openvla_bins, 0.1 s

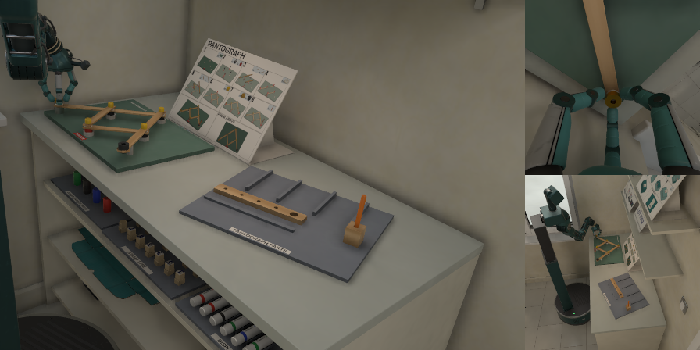R -640 -241 1612, -12 90 42, -62 27 -74, 28, tips 0 -22 152, 19 11 152, -20 11 153. Base. Camera 1393, 12 -90 -43

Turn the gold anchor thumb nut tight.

128 128 128 133 95 113 51 128 128 128 128 128 128 128 128 128 128 128 128
